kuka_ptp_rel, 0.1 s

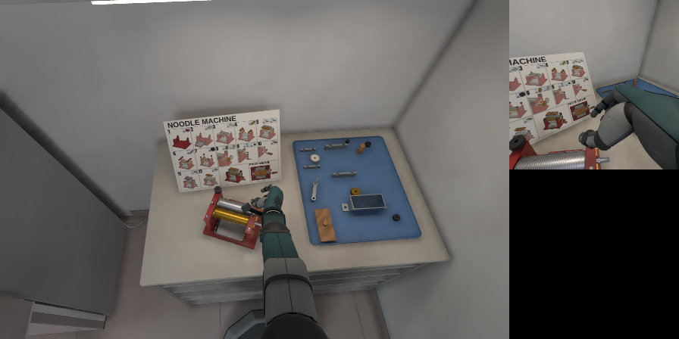R joints 35 4 138 -16 54, 486 -249 183, 64 16 -75, 26 -97 2, 21, tips 15 21 124, 15 72 126, 7 44 74. Torso joints 567. Base. Camera 155 -1 1012, 43 -30 -85, -56 -83 0

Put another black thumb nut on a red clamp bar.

GRIP(21.6)
SET_base({forward 0.0, left 0.0, turn_left 0.36})
